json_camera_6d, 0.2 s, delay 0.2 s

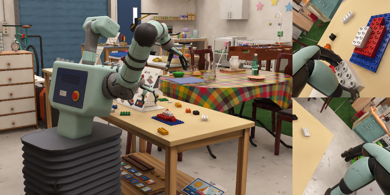R 144 -140 1712, 0 98 21, 91 -8 40, 81, tips 13 -10 103, 18 89 104, 3 90 105. L 18 27 2124, 0 98 22, -99 4 -16, 58, tips 13 -4 104, 17 -75 105, 3 -75 105. Base. Camera 563, 0 -98 -21
{"right": {"position": [0.144, -0.140, 1.712], "rotation": [-0.404, -0.191, 0.895, 0.915, -0.084, 0.395], "gripper": 0.081, "thumb": [0.013, -0.010, 0.103], "index": [0.018, 0.089, 0.104], "middle": [0.003, 0.090, 0.105]}, "left": {"position": [0.018, 0.027, 2.124], "rotation": [0.166, 0.218, -0.962, -0.986, 0.036, -0.162], "gripper": 0.058, "thumb": [0.013, -0.004, 0.104], "index": [0.017, -0.075, 0.105], "middle": [0.003, -0.075, 0.105]}, "base": [0.000, 0.000, 0.000]}

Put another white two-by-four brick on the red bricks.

{"right": {"position": [0.144, -0.140, 1.712], "rotation": [-0.404, -0.191, 0.895, 0.915, -0.084, 0.395], "gripper": 0.081, "thumb": [0.013, -0.010, 0.103], "index": [0.018, 0.089, 0.104], "middle": [0.003, 0.090, 0.105]}, "left": {"position": [0.037, 0.029, 2.099], "rotation": [-0.130, 0.210, -0.969, -0.991, -0.030, 0.127], "gripper": 0.043, "thumb": [0.014, -0.025, 0.102], "index": [0.017, -0.060, 0.104], "middle": [0.004, -0.069, 0.104]}, "base": [0.000, 0.000, 0.000]}
